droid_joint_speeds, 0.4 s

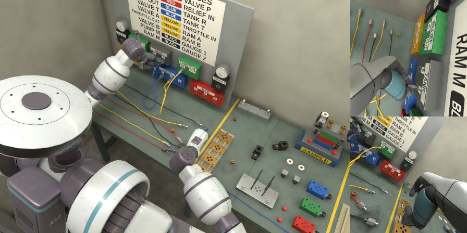R joints 41 61 -50 141 -5 -73 74, 568 -204 947, 43 0 -90, 90 -1 43, 19, tips 24 31 133, 25 85 135, 9 54 92. L joints 55 22 -15 102 27 -99 151, 837 228 1019, 73 -49 -47, 15 -56 81, 0, tips 20 -44 153, 24 -74 155, 9 -55 79. Torso joints 499. Base. Camera -71 -464 2067, 50 32 -80, 56 -83 2

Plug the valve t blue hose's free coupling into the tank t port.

[0.00, 0.00, 0.00, 0.01, -0.01, 0.00, 0.00, 0.84, 0.000, 0.000, 0.000, 0.000, 0.000, 0.000, 0.000, 0.000, 0.000, -0.01, 0.00, 0.01, 0.03, 0.00, -0.01, 0.00, 1.00, 0.000, 0.000, 0.000, 0.000, 0.000, 0.000, 0.000, 0.000, 0.000, 0.000, -0.001, 0.000, 0.000]
